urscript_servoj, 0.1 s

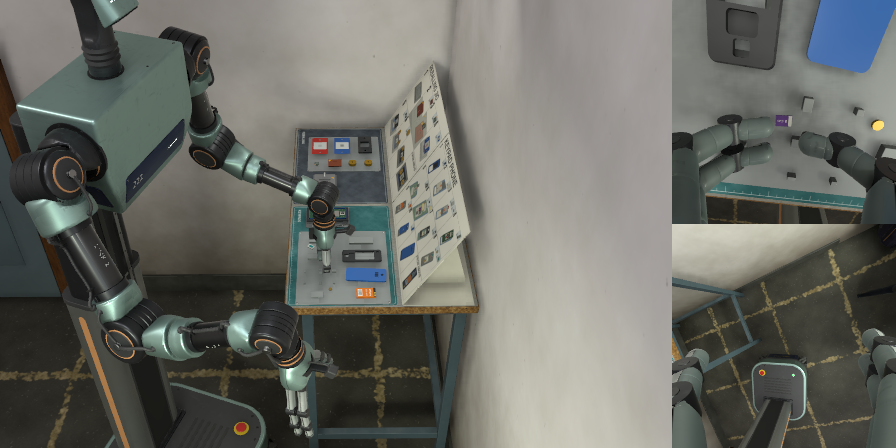R joints 23 11 95 23 -105 95, 565 -249 1113, 21 21 -96, 3 -98 -21, 126, tips 0 -75 146, 12 74 147, -12 74 147. L joints -8 16 82 17 -75 114, 355 348 840, 0 0 -100, 44 -90 0, 19, tips 0 20 129, 12 -16 130, -12 -16 130. Torso joints 945. Base. Camera 895 -1012 2269, -26 70 -66, 94 34 -1
servoj([0.4057, 0.1875, 1.6527, 0.4089, -1.8325, 1.6543]) # right
rq_move(0) # right
set_thumb([0.000, -0.075, 0.146]) # right
set_index([0.012, 0.074, 0.147]) # right
set_middle([-0.012, 0.074, 0.147]) # right
servoj([-0.1392, 0.2845, 1.4394, 0.2930, -1.3038, 1.9863]) # left
rq_move(217) # left
set_thumb([0.000, 0.020, 0.129]) # left
set_index([0.012, -0.016, 0.130]) # left
set_middle([-0.012, -0.016, 0.130]) # left
set_torso([0.945])
set_base([0.000, 0.000, 0.0000])

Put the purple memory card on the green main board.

servoj([-0.1396, 0.2849, 1.4404, 0.2930, -1.3044, 1.9864]) # left
rq_move(222) # left
set_thumb([0.000, 0.017, 0.130]) # left
set_index([0.012, -0.016, 0.131]) # left
set_base([0.000, 0.000, -0.0002])
